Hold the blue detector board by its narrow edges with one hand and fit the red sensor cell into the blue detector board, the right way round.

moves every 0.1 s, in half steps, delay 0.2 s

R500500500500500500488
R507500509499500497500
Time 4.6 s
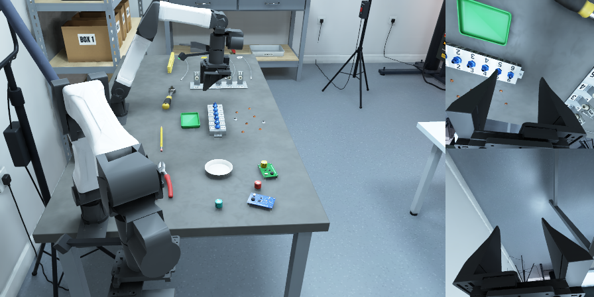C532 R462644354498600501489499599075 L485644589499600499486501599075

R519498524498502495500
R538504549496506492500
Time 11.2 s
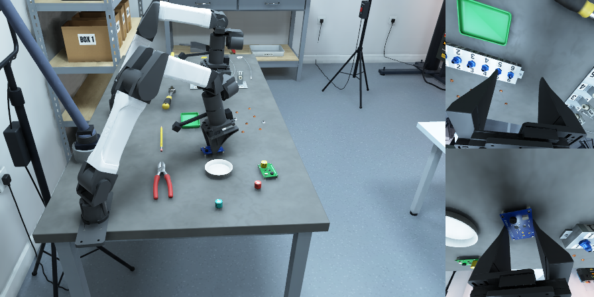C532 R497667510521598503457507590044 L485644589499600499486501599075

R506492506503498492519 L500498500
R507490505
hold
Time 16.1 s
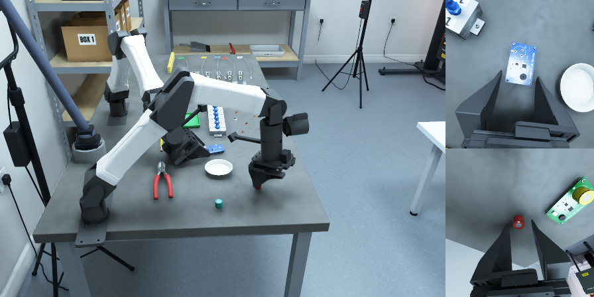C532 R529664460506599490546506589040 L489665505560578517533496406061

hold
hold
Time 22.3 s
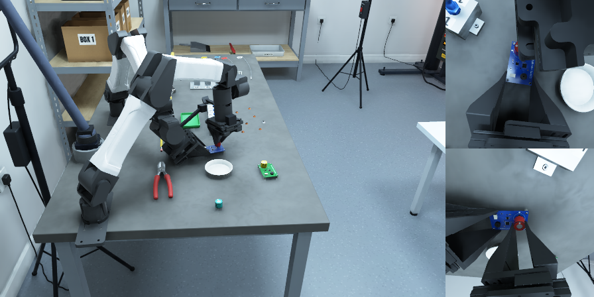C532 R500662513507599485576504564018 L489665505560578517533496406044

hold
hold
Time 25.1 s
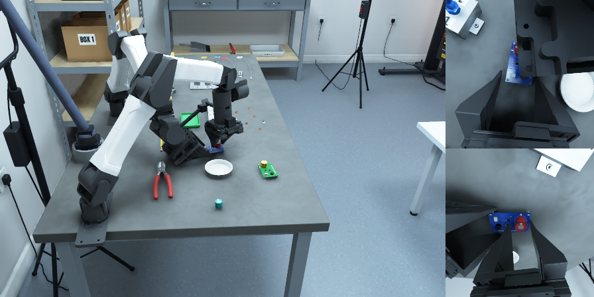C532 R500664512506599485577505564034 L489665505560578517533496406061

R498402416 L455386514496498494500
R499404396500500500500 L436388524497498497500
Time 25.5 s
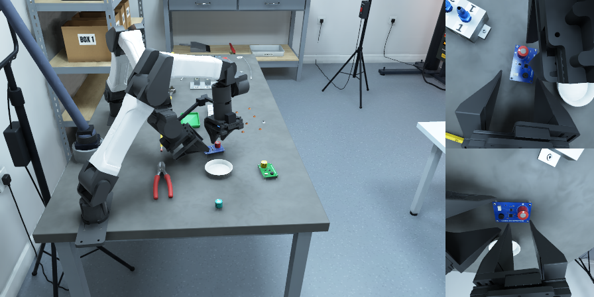C532 R501656506507599486577503564034 L486655505560578516533494406061

R490472445 L460472537
hold
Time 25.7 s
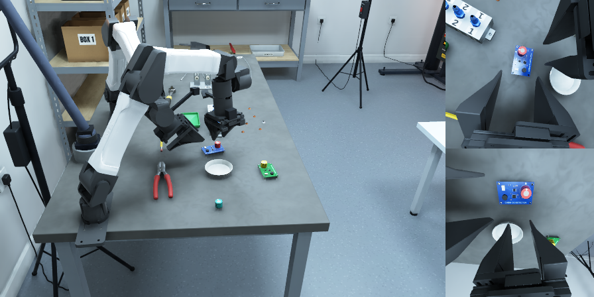C532 R501650499507599486578503562034 L481648505561578514532492406061

L488494521
hold
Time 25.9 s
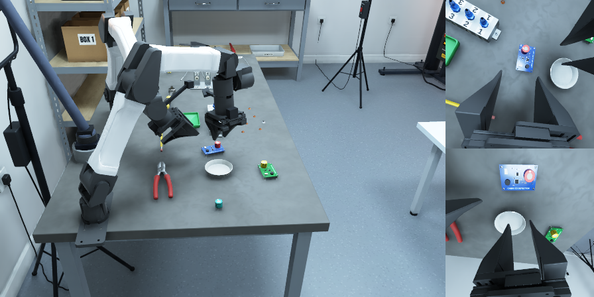C532 R501648496507599486578504563034 L479646507560578515532493405061

R494490494500496500500
hold
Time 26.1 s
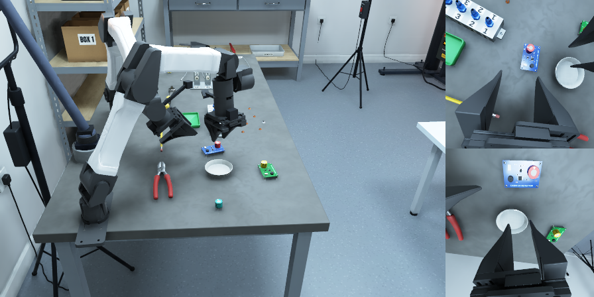C532 R500649494506599485577505563034 L478647508559579517532495406061

hold
hold
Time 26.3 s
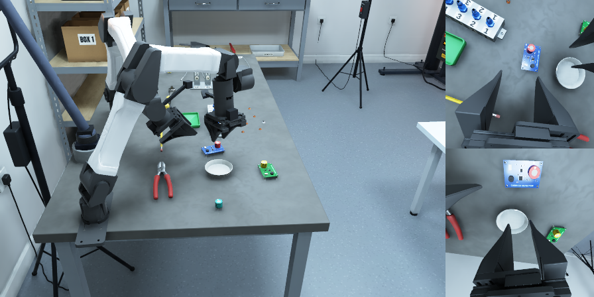C532 R500649494506599485577505564034 L478647509559579517533496406061

hold
hold
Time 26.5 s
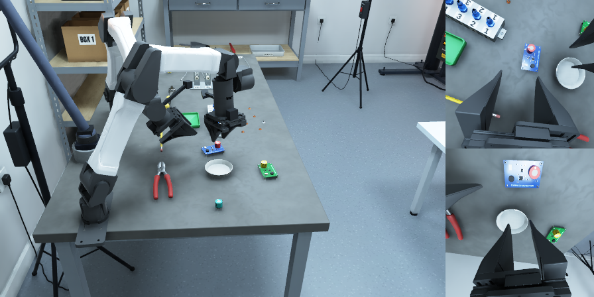C532 R500649494506599485577505564034 L478647509559579517533496406061

hold
hold
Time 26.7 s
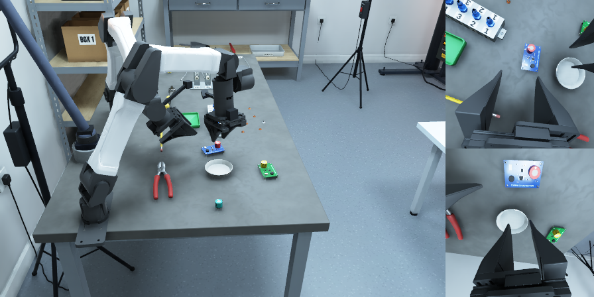C532 R500649494505599485577505564034 L478647509559579517533496406061

hold
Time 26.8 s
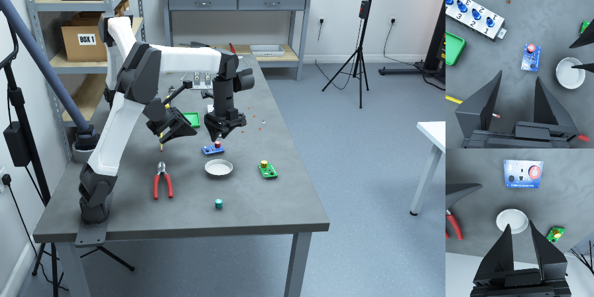C532 R500649494505599485577505564034 L478647509559579517533496406061

hold
hold
hold
hold
hold
hold
hold
hold
hold
R496490494
done
